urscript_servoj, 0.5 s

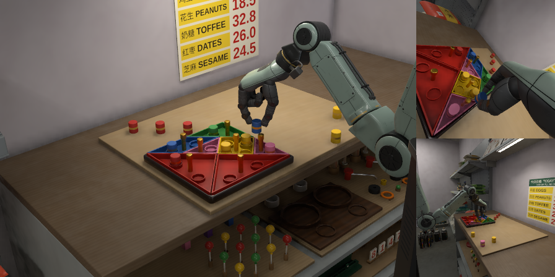R joints -37 7 124 20 -95 -24, 405 351 98, 2 3 -100, 36 93 4, 11, tips 20 34 149, 21 74 150, 8 53 80, -13 50 71. Torso joints 676. Base. Camera -898 451 726, 89 2 -46, 0 -100 -4
servoj([-0.6439, 0.1150, 2.1613, 0.3404, -1.6649, -0.4197])
rq_move(230)
set_thumb([0.020, 0.034, 0.149])
set_index([0.021, 0.074, 0.150])
set_middle([0.008, 0.053, 0.080])
set_ring([-0.013, 0.050, 0.071])
set_torso([0.676])
set_base([0.000, 0.000, 0.0000])

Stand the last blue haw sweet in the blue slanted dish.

servoj([-0.8227, 0.3059, 1.8717, 0.2988, -1.5429, -0.3871])
rq_move(255)
set_thumb([0.020, 0.039, 0.148])
set_index([0.022, 0.069, 0.149])
set_ring([-0.013, 0.050, 0.072])
set_base([0.000, 0.000, -0.0001])
